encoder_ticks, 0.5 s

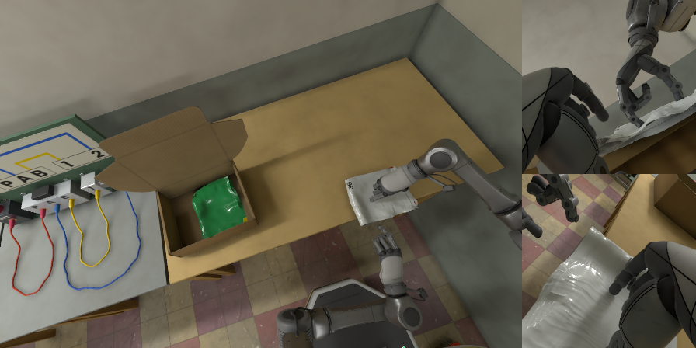R joints 22 39 -17 93 -102 86 115, 514 -202 836, 1 0 -100, 1 100 0, 46, tips 12 8 133, 16 94 134, 6 47 80, -11 44 72. L joints 21 7 -96 87 -79 -94 102, 392 -123 827, 88 -10 -47, -47 6 -88, 43, tips 12 -11 131, 16 -91 132, 7 -47 80, -11 -44 71. Torso joints 738. Base. Camera 339 206 1693, 43 -1 -90, -28 -95 -12
2300,2492,1852,3109,887,3026,3357,46,12,8,133,16,94,134,6,47,80,-11,44,72,2292,2130,953,3040,1154,984,3209,43,12,-11,131,16,-91,132,7,-47,80,-11,-44,71,738,0,0,2048

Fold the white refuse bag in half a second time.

2287,2493,1856,3121,888,3020,3370,45,11,9,133,16,94,134,6,47,80,-11,43,71,2292,2130,953,3040,1154,984,3209,43,13,-10,131,16,-91,132,7,-47,80,-11,-43,71,738,0,0,2048
